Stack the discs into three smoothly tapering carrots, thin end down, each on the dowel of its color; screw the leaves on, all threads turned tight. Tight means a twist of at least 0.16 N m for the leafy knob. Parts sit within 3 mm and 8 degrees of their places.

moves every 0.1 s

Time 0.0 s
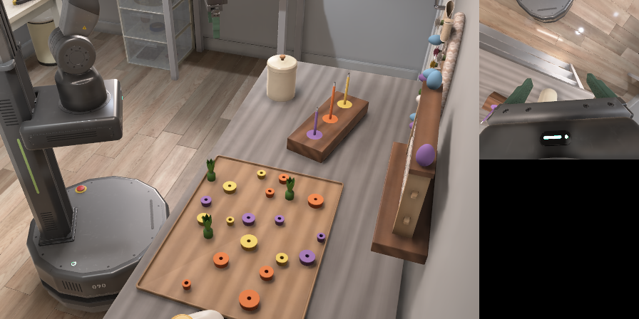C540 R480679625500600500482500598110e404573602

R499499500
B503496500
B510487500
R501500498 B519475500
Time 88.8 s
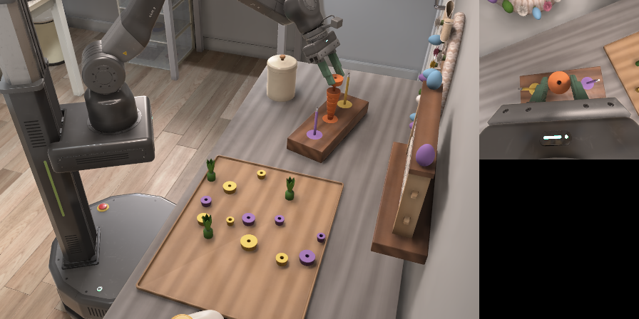C540 R571689561545582465439500421043e469591575

R499511500
R499512500
R499511500
R500509500
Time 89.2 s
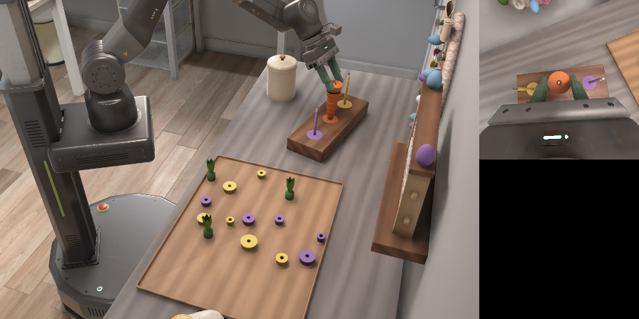C540 R571695561545582465439500421043e471593575

R500505500500500500518
hold
hold
hold
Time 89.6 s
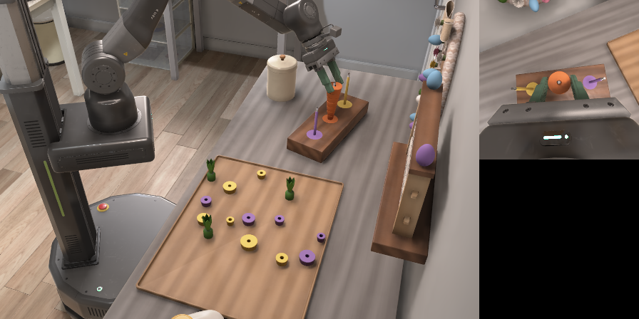C540 R571696561545582465439500421056e472593575

hold
hold
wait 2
R499489499
R498478498500501500500
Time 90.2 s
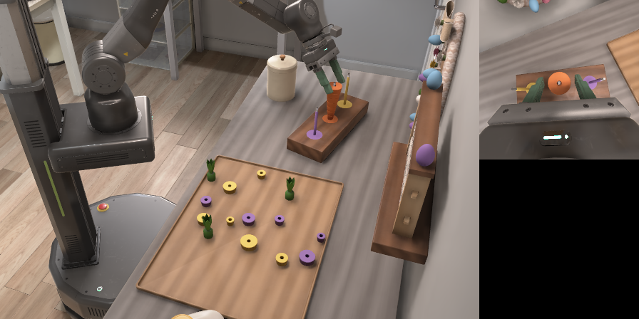C540 R572695561545582465439500421061e471593575

R492471492500504500500
R487470484500508500475
R480481475500513500500
R475495468500516500500
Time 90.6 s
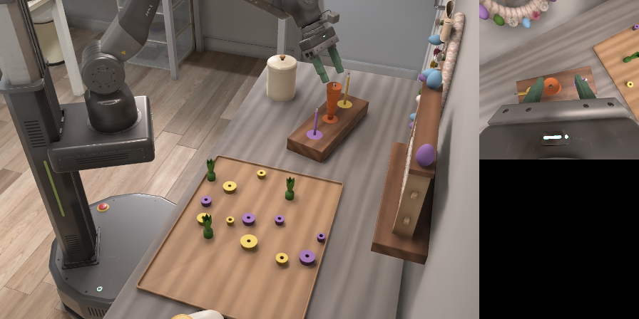C540 R566684554541582460429500429055e465587573

R473505465500517500500
R472509465500517500500
R472512465500518500500
R472512466500518500500
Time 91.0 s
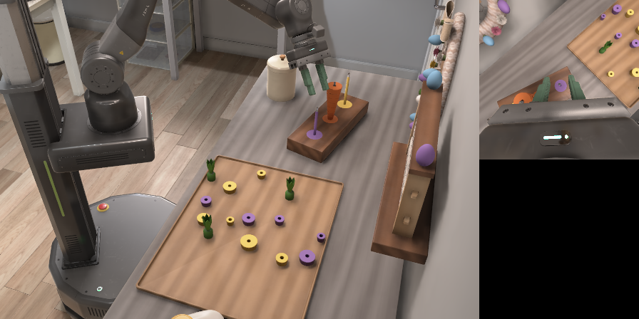C540 R554687538529582451413501450036e463586568

R472512466499517500500
R472512466499517500500
R473512467500518501500
R473512467500518501500
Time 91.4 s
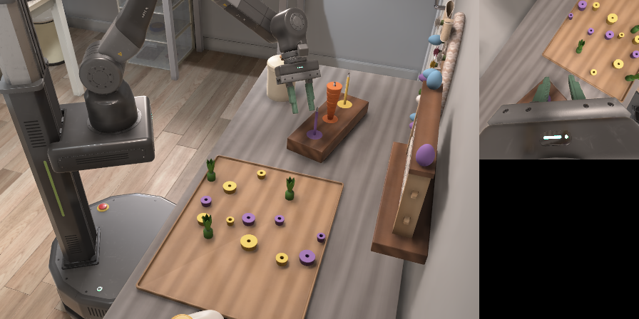C540 R543693523514582444403500475036e465586563

R472512466500517500500
R472512466500517500500
R472512467500518500500
R472512467500518500500
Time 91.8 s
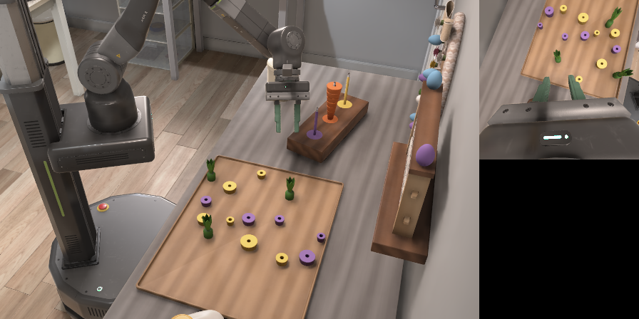C540 R531699508499582443400500502036e467588556

R472512467500517500500
R472511467499517500500
R473511467499517500500
R473512468500517500500
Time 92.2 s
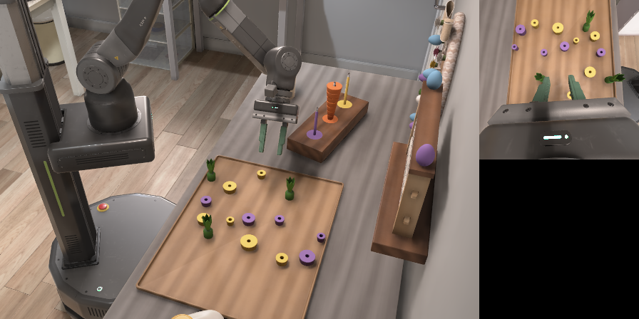C540 R519704493484582445404500528036e469590547

R472512468500517500500
R472511467500517500500
R473512467500518500500
R473512468500518500500
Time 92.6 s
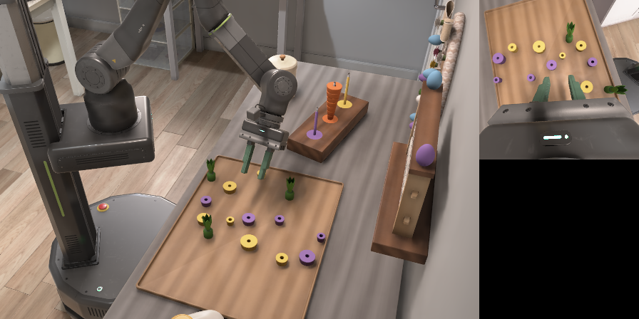C540 R507710478470582452415500553036e471594537

R472512468499517500500
R473514469499516500500
R478519474500514500500
R483521481500511500500
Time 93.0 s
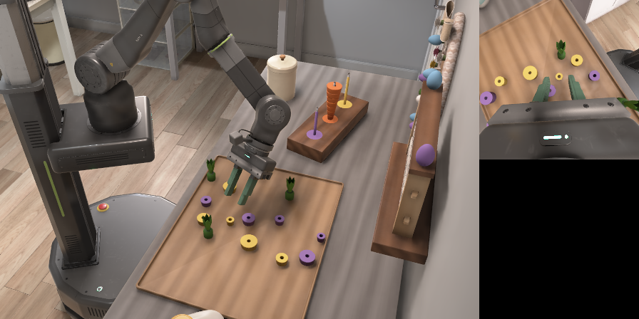C540 R496717464459582461431500572036e473600525

R490519489500506500500
R495514496500502500500
R498507499499501500500
hold
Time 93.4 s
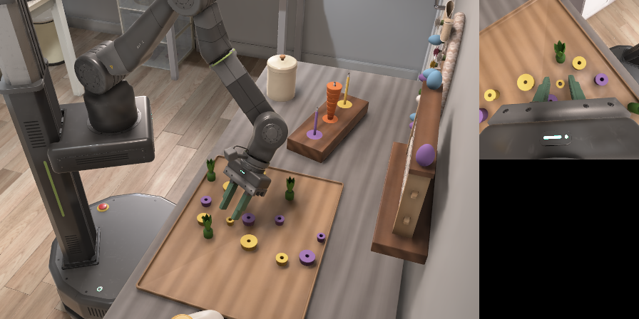C540 R493724461456582463436500577036e476605520

R499499501
hold
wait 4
R499499502
hold
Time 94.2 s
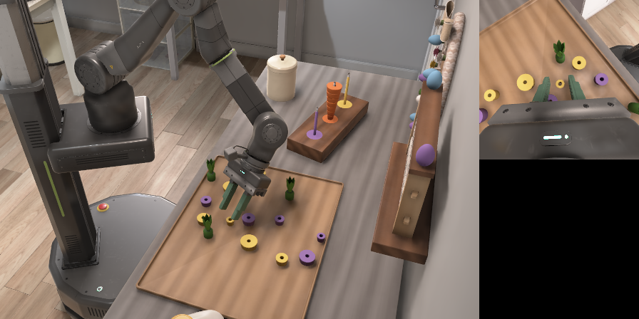C540 R493724461456582463436500576036e476605520

hold
hold
R499503500
R499508500
R499513500
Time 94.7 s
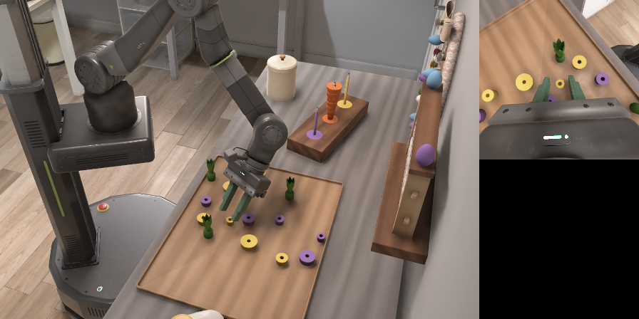C540 R493726461456582463436500576036e476606520

R499515501
R499513501
R499508500
R499504500
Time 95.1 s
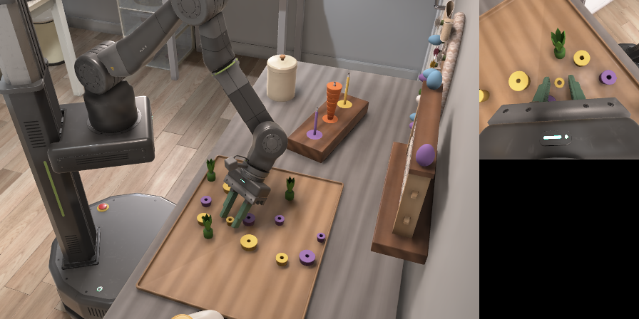C540 R493732461456582463436500576036e479609518

hold
hold
R499498501500500500464
hold
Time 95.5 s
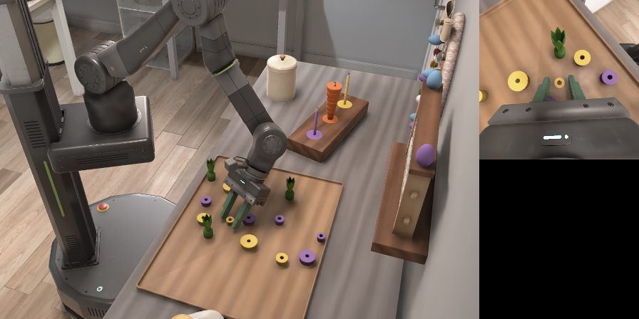C540 R493732461456582463436500576036e479610518

hold
hold
hold
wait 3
R499489501
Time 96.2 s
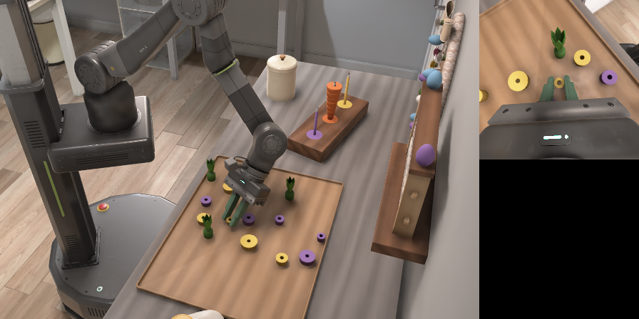C540 R493732461456582463436500576019e479610518

R500477502
R504467506500498500500
R508463512500497500500
R517468524500495500500
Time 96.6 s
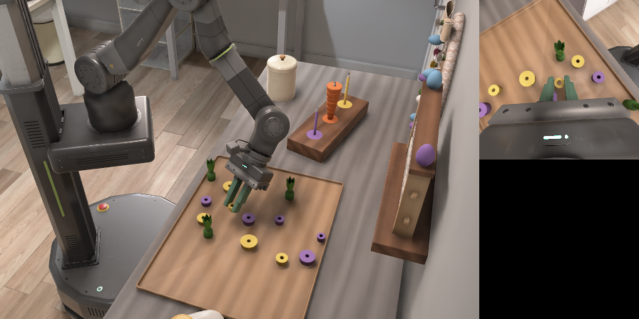C540 R495719464457582462434500575019e474601524

R525476535500493500500
R530482540500491500500
R530485541500491500500
R530486541500491500500
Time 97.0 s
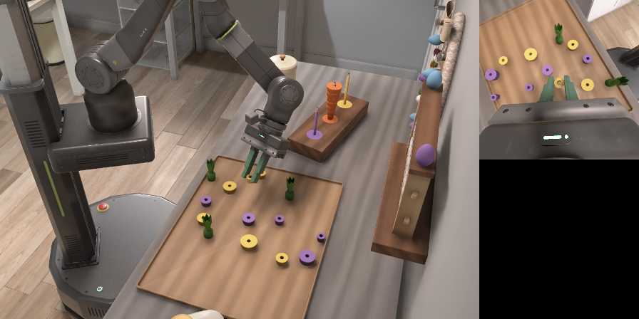C540 R508710480462582456425500566019e474597537

R530486541500491500500
R530486541500491500500
R530486541501491500500
R530486541501491500500
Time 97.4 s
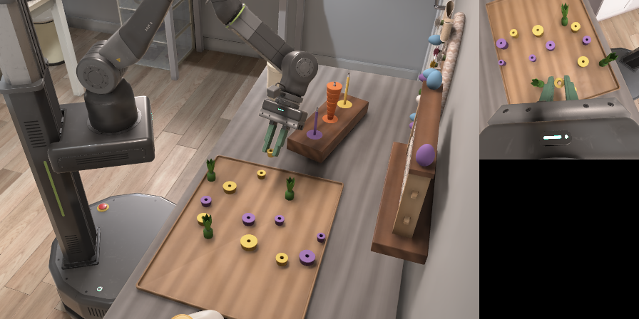C540 R522704498469582452416500554019e476595549

R530486540500491500500
R531486540500490499500
R531486541500490499500
R530485541500491500500
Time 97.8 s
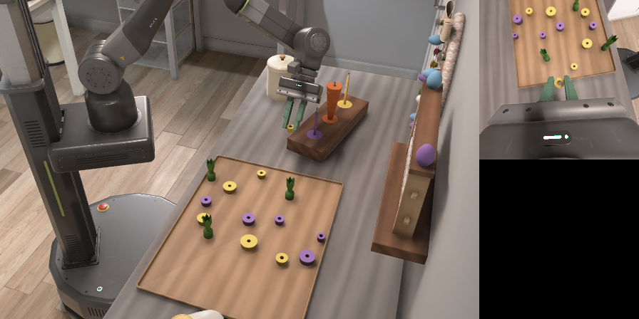C540 R536698517476582447409500541019e477596560

R530486541500491500500
R530487541500491500500
R530486541500491500500
R531486540501491500500
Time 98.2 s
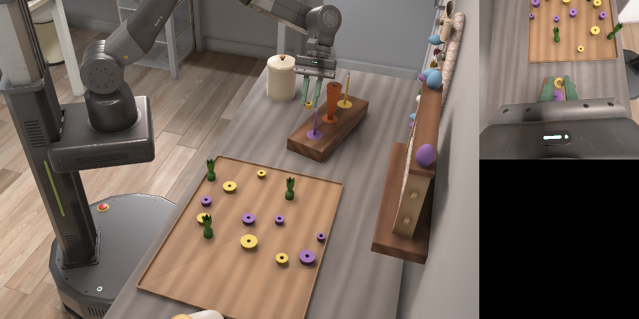C540 R550692535484582445404500528019e479599570

R531486540501491500500
R530486541500490499500
R530487541500490499500
R531489541500491500500
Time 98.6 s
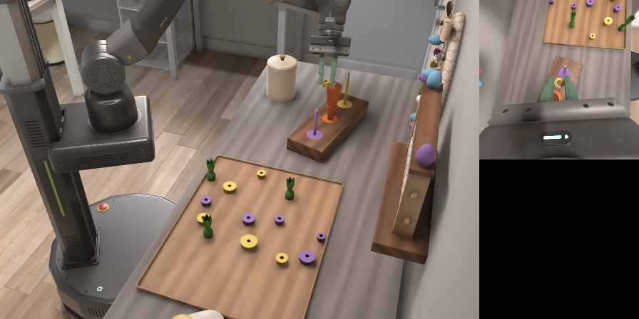C540 R564686554492582443401500514019e483605579

R532493541500491500500
R532496542500490500500
R530498541500490499500
R526505535500492499500
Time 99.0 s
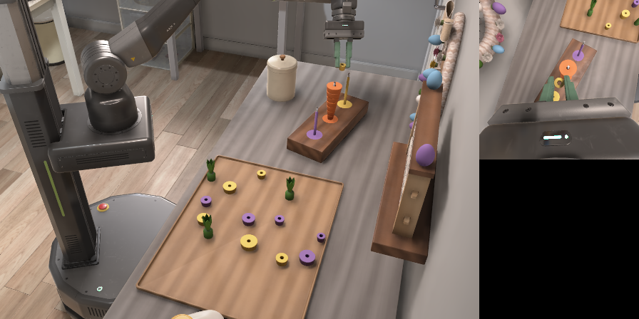C540 R578684572500582443400500499019e490617589

R520511526500494500500
R512514515500496500500
R505512507
R501506502
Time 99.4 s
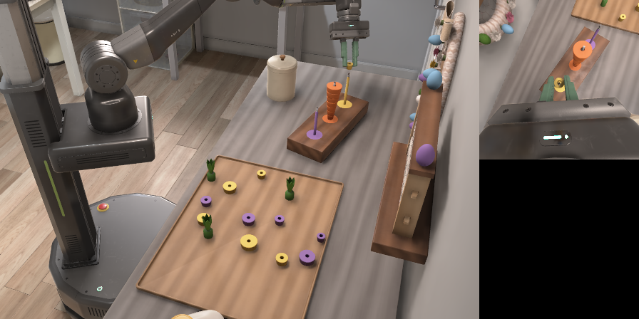C540 R584690581504582442400500493019e494627594

hold
R499499499
R499499499500499500500
hold
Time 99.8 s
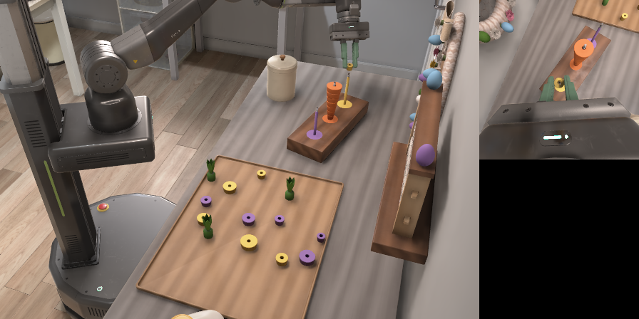C540 R584691581504582443400500492019e494627594

hold
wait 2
R498500498
hold
R499499498
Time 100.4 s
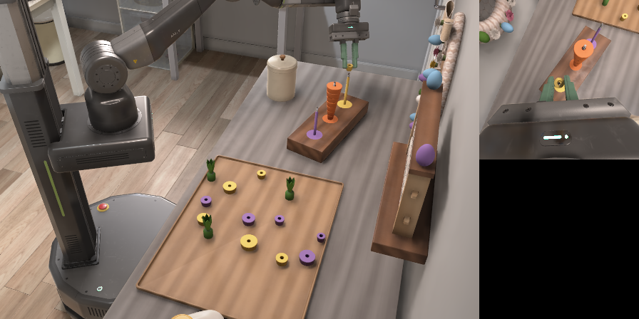C540 R584691580504582443400500492019e493627594

hold
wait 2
R499500500
R500502500
R500505500
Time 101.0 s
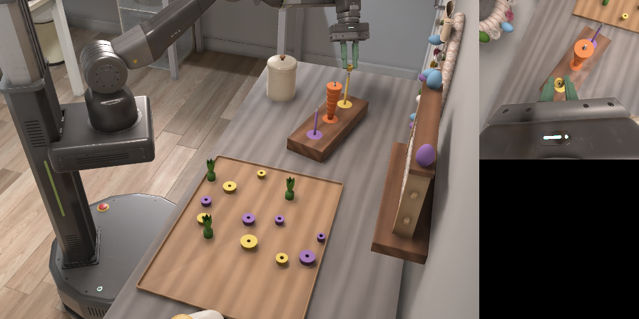C540 R584691580504582443400500492019e494627594

R499508499
R499510499
R499513499
R499519500
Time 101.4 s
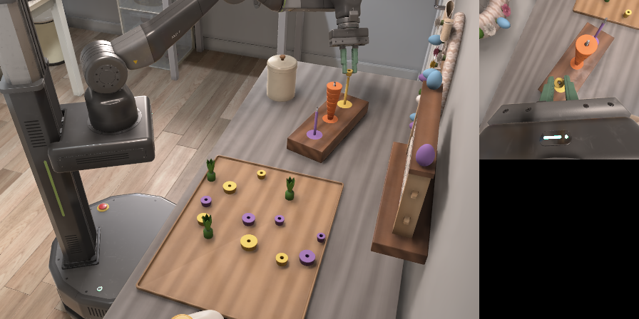C540 R584696580504582443400500492019e494629594

R499525500
R499531500
R499536500
R499535500
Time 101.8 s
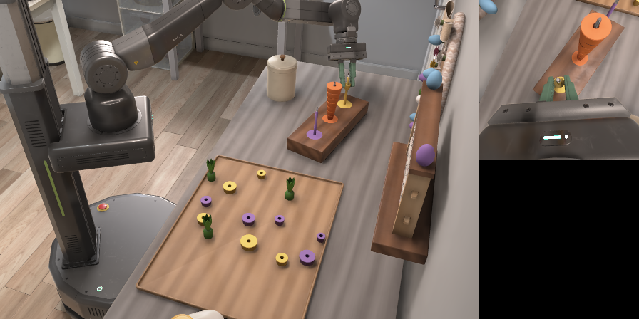C540 R584710580504582442400500492019e497634595

R499529500
R499521499
R499515499
R499509499
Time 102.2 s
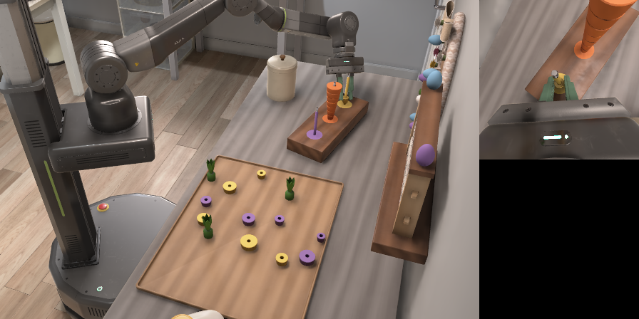C540 R584720580504582443400500492019e498639596

R499504500500500499522
R499501500
hold
hold
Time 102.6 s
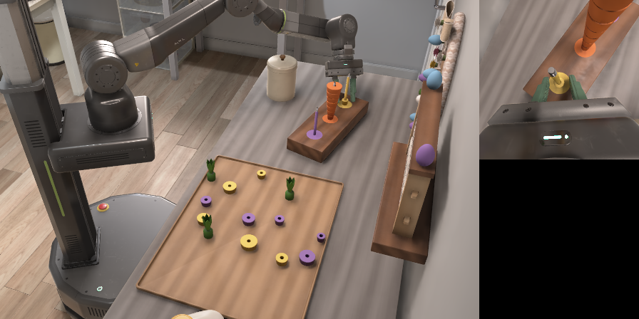C540 R584722580505582442400501492041e498639596

hold
hold
R499489499
R499477499
R499465499
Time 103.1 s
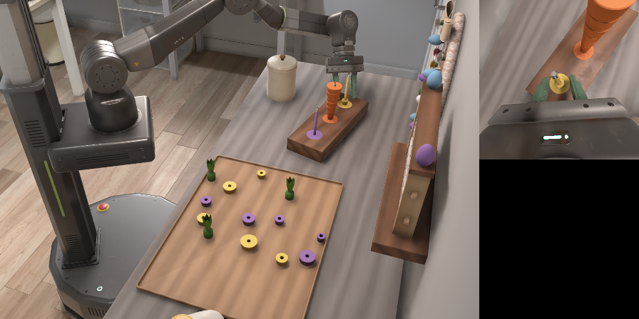C540 R584717580505582443400500492041e498636596

R499457500
R498450499
R496448497
R489453488500501501500
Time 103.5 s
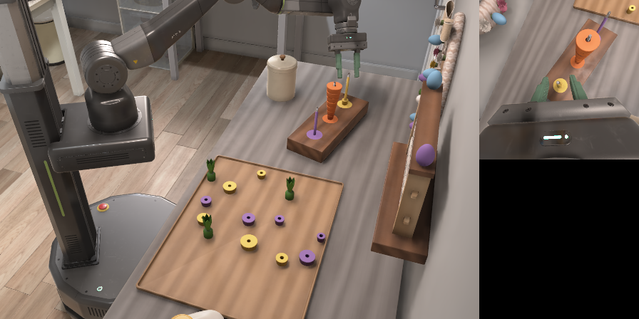C540 R584696580505582443400501492041e494627594

R480463478
R471477469500501500500
R465490463500502499500
R463498460500502500500
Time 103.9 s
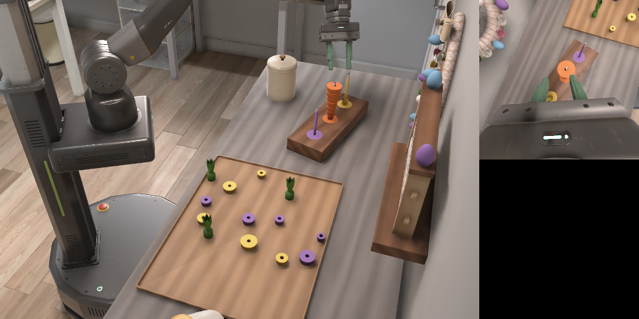C540 R572685567504582443400501494041e484609586

R463502461500502501500
R464508461500502500500
R465513462
R465516463500502500500
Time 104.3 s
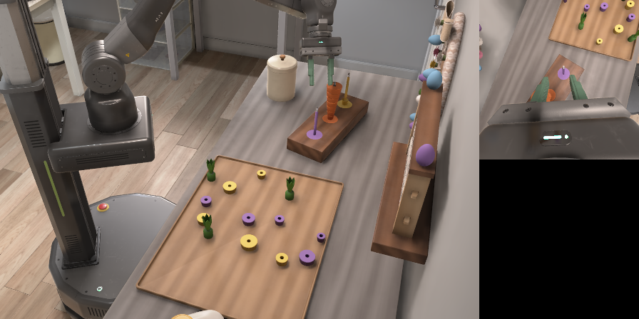C540 R557689550502582443400501496041e475597577

R465517463
R466519464
R466520464500502500500
R466521464
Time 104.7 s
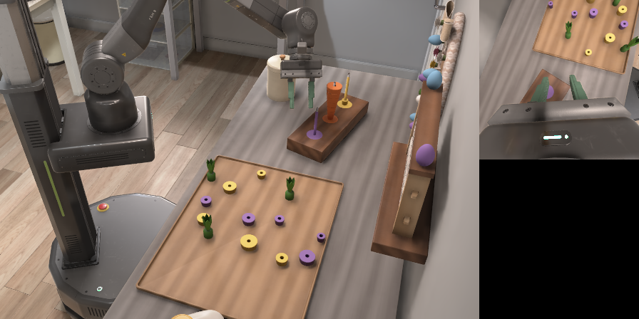C540 R542698533501582443400500499041e471591569

R467522465500502500500
R467522465
R467522465500501500500
R467523465500501500500
